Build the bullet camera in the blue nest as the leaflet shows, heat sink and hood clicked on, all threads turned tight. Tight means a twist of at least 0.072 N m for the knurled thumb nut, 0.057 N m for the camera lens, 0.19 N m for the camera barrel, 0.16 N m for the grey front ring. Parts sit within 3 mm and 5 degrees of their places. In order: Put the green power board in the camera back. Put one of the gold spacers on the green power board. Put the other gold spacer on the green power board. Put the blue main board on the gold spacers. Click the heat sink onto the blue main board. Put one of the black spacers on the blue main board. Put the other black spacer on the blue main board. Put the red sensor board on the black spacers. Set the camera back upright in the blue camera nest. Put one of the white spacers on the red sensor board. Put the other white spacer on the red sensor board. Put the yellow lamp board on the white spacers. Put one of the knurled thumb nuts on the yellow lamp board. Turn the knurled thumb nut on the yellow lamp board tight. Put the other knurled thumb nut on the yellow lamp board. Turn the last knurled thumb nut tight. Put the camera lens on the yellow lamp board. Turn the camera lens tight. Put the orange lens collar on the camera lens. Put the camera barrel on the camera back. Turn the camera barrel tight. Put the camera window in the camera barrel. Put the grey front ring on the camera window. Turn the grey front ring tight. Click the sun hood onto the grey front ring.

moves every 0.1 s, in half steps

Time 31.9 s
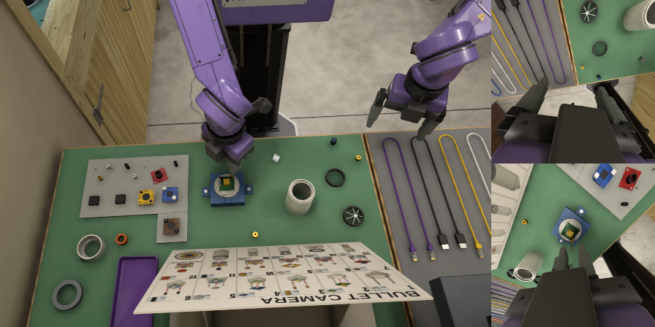C562 R489672338500600499426501567023e462557393 L576658350500600500406500534094e626577413

R400498503
R374518505
R358534507
R350542510
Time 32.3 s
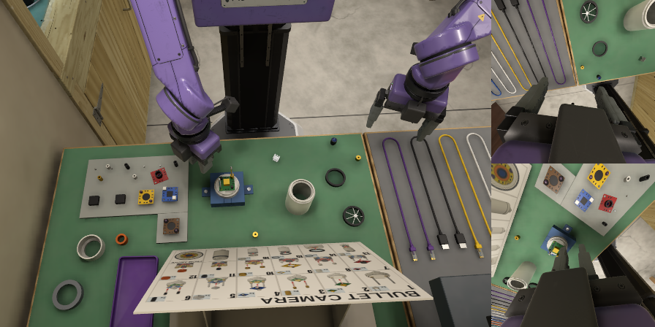C562 R470672338501600500426501567023e452555393 L576658350500600500406500534094e626578413

R348544510
R348544510
R348544508
R348546510e411526489
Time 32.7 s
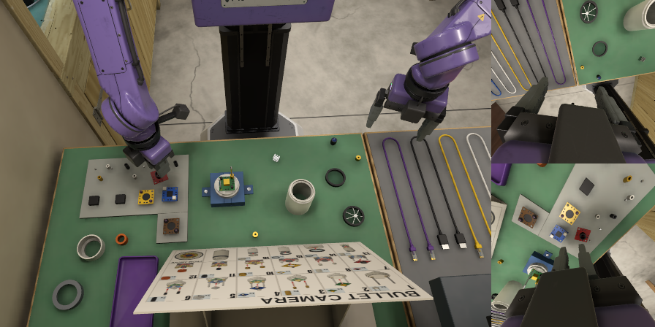C562 R446679339501600500426501567023e439557390 L576658350500600500406500534094e626578413

R348546510e407532493
R350544510500502502500e410536495
R356542508e416538498
R376536506e430534500
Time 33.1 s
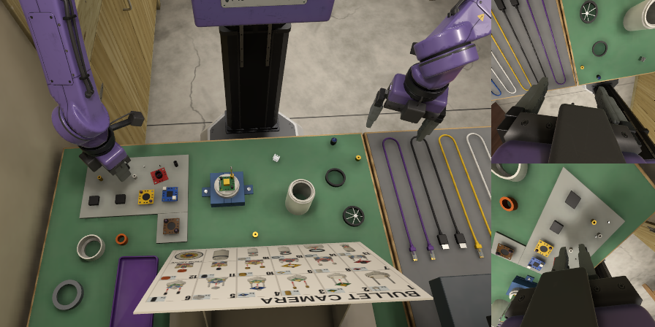C562 R422686341501600500426501567023e424563390 L576658350500600500406500534094e626578413

R402528505500500502500e446530501
R436518505e466520502
Re482510501
hold
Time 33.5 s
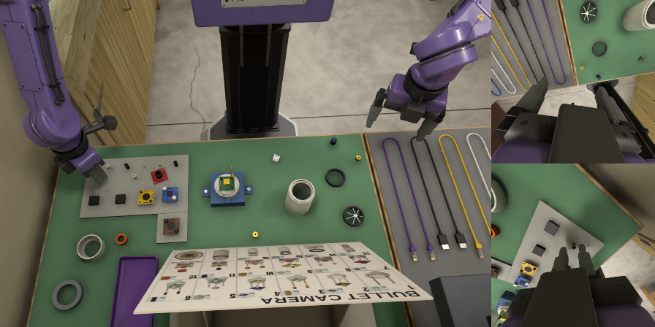C562 R409690342500600500426500567023e416567390 L576658350500600500406500534094e626578413

hold
hold
R500500498
hold
R500504500
